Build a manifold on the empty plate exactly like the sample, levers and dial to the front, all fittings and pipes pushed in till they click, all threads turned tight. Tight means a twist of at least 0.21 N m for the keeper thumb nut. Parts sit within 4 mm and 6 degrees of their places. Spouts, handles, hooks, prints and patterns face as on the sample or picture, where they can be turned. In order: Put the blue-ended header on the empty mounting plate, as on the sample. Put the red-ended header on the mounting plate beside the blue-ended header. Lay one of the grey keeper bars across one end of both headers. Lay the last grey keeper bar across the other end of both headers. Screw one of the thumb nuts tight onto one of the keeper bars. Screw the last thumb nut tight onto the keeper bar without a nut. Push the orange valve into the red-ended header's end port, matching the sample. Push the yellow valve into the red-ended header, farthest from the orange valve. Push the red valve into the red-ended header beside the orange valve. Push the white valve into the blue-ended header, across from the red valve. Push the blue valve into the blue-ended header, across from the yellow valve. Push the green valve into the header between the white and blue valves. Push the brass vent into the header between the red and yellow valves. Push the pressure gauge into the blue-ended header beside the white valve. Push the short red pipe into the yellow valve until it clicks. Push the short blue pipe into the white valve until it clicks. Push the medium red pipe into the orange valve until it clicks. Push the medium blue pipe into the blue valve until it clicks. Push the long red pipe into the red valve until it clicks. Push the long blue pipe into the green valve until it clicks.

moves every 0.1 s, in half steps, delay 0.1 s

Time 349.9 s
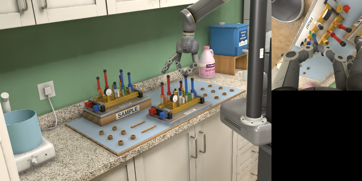C518 R558597608490599504406489532000t500491674i530606670m500508678r470607670e623493535

R502534499t500526485m500456470r500495503
R502524499t500510493i500507496m500475485r500506496
R501506497t500488500i500519488m500506497r500516490
R501476497t500477502m500522501r500520486
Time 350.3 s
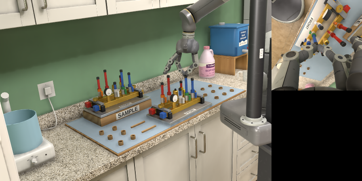C518 R558597608490599504406489532000t500491674i530599674m500508678r470600674e623493534

R497442495t500477503i500514490m500523502r500516489
R491424482t500484502i500509494r500511492e492498457
R480434465i500506495
R467458445i500504497r500502498
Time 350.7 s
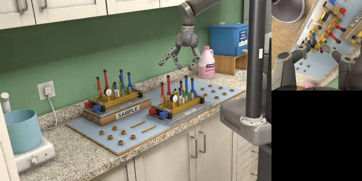C518 R557587606491599503406490532035t500470676i530621660m500528678r470623659e622494528

R459480433t500499500
R461494432
R467500443r500503497
R477500460
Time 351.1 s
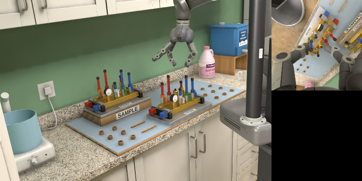C518 R550581595491600503406490532040t500467676i530625656m500530678r470622659e621494519

R487500479
R494500492
hold
hold
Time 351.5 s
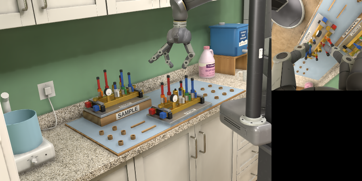C518 R546581587491600503406490532040t500467676i530625657m500531678r470622659e621494517

hold
hold
hold
hold
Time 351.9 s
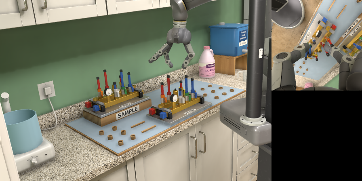C518 R545581587491600503406490532040t500467676i530625657m500531678r470622659e621494517

hold
hold
hold
hold
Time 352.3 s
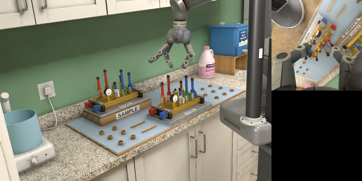C518 R546581587491600503406490532040t500467676i530625657m500531678r470622659e621494517

done
